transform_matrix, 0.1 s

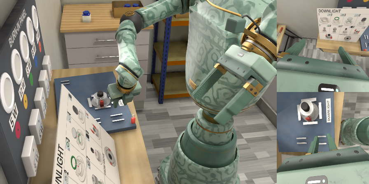R 459 8 85, 6 -41 -91, -99 -15 1, 29. L 390 454 401, 67 7 -74, -17 -95 -25, 110. Base. Camera 658 810 722, -26 -77 -58, -95 30 3
right matrix: 0.141 -0.988 0.057 0.459 -0.901 -0.151 -0.407 0.008 0.411 0.006 -0.912 0.085; gripper: 0.029
left matrix: 0.725 -0.170 0.668 0.390 -0.291 -0.954 0.074 0.454 0.624 -0.248 -0.741 0.401; gripper: 0.110
base: 0.000 0.000 0.000

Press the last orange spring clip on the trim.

right matrix: 0.215 -0.974 0.065 0.434 -0.926 -0.225 -0.304 0.040 0.311 0.005 -0.950 0.083
left matrix: 0.724 -0.170 0.668 0.389 -0.292 -0.954 0.074 0.454 0.625 -0.249 -0.740 0.401
